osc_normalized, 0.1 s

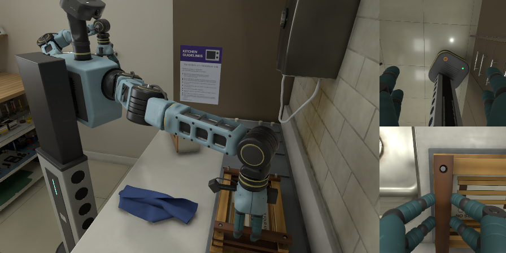R -55 -782 94, 0 -1 -100, 89 45 0, 16, tips 18 -16 131, 19 17 131, -19 16 130, -19 -16 130. L 322 259 222, 0 0 -100, 48 -88 0, 112, tips 19 66 131, 19 -66 131, -19 -66 131, -19 66 131. Base. Camera -467 -932 563, 71 55 -45, 62 -78 2

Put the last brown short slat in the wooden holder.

[0.001, 0.004, -0.003, 0.000, 0.000, 0.000, 0.97, 0.000, 0.000, 0.000, 0.000, 0.000, 0.000, 0.000, 0.000, 0.000, 0.000, -0.007, 0.004, 0.000, 0.000, 0.000, 0.000, 0.000, 0.000, -1.00, 0.000, 0.000, 0.000, 0.000, 0.000, 0.000, 0.000, 0.000, 0.000, 0.000, 0.000, 0.000, 0.000, 0.000, 0.000]
